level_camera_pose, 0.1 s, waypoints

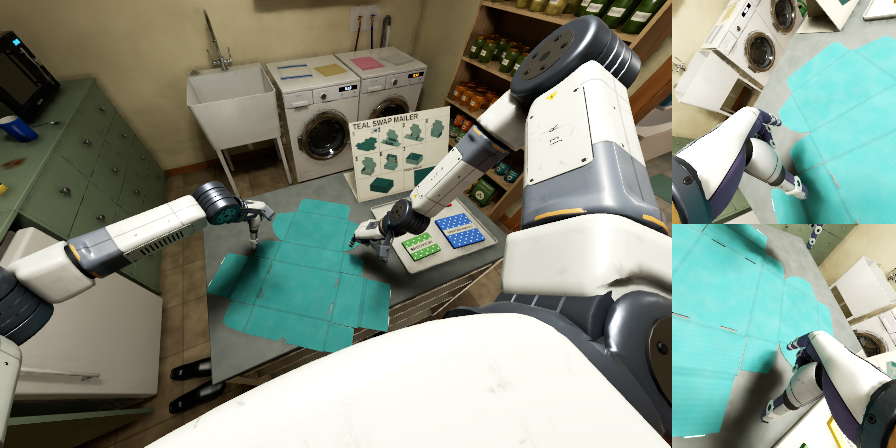R 98 614 358, 11 99 -8, -83 14 54, 72, tips 15 -12 123, 15 105 124, 6 43 74, -10 40 67, -22 39 59. L -226 558 398, -2 99 -12, -16 -12 -98, 72, tips 15 12 123, 16 -105 124, 6 -44 75, -10 -40 66, -22 -39 60. Base. Head -23 53. Camera 682, 0 80 61, 100 0 0
R525654340511599492417514554072t500500500i500500500m500500500r500500500l500500500 L443639350498599488484488402072t500500500i500500500m500500500r500500500l500500500 B500500500 E500500

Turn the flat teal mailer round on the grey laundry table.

R525653340511599492417514554072i501500500m500500501 L442653348497599487479486403072i501500500r500500501 B500501500 E499500
